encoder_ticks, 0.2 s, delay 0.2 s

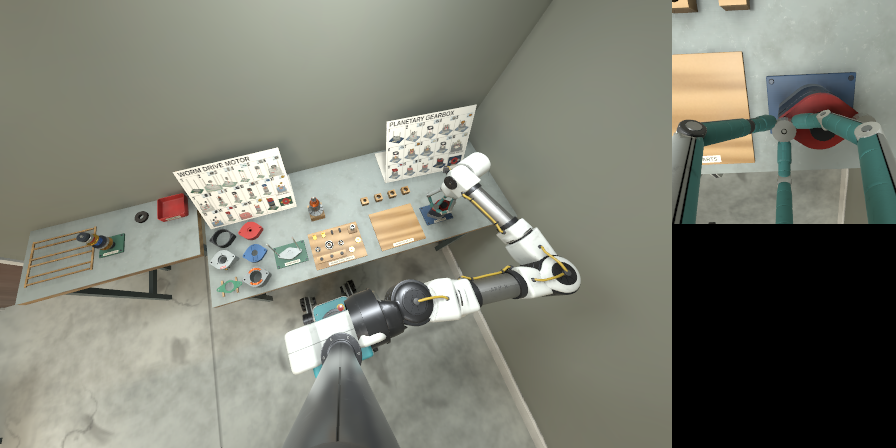R joints 93 104 -90 120 89 -90 141, 347 -590 102, 0 0 -100, -58 -82 0, 20, tips 0 -16 199, 14 8 199, -15 9 199. Torso joints 310. Base. Camera 85 -31 1009, 34 -11 -93, -33 -94 -1
3110,3232,1026,3410,3065,1026,3653,20,0,-16,199,14,8,199,-15,9,199,310,0,0,2048

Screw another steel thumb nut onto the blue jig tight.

3122,3232,1024,3411,3067,1017,3195,20,0,-17,199,15,8,199,-15,10,199,310,0,0,2048
